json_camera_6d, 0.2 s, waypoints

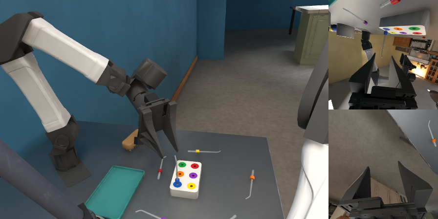R 341 127 393, 7 90 43, -62 -30 72, 75. L 10 100 553, 51 65 -57, 85 -28 44, 40. Camera 438, -6 -89 -45
{"right": {"position": [0.341, 0.127, 0.393], "rotation": [-0.779, 0.323, -0.538, -0.623, -0.300, 0.723], "gripper": 0.075}, "left": {"position": [0.010, 0.100, 0.553], "rotation": [-0.129, 0.709, 0.693, 0.851, -0.279, 0.445], "gripper": 0.040}}

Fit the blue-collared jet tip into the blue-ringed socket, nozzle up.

{"right": {"position": [0.341, 0.127, 0.393], "rotation": [-0.779, 0.323, -0.538, -0.623, -0.300, 0.722], "gripper": 0.075}, "left": {"position": [-0.002, 0.065, 0.558], "rotation": [-0.117, 0.717, 0.687, 0.856, -0.278, 0.436], "gripper": 0.040}}
